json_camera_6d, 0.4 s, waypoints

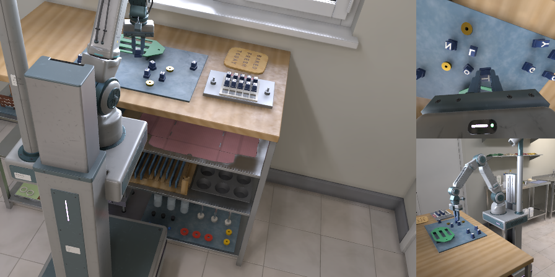R -271 -339 1687, -12 75 66, -98 2 -21, 20. Base. Camera 971, 11 -75 -65
{"arm": {"position": [-0.271, -0.339, 1.687], "rotation": [0.173, 0.666, -0.726, -0.977, 0.024, -0.211], "gripper": 0.020}, "base": [0.000, 0.000, 0.000]}

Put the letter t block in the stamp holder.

{"arm": {"position": [-0.164, -0.312, 1.671], "rotation": [-0.279, 0.618, -0.735, -0.951, -0.286, 0.121], "gripper": 0.000}, "base": [0.000, 0.000, 0.000]}
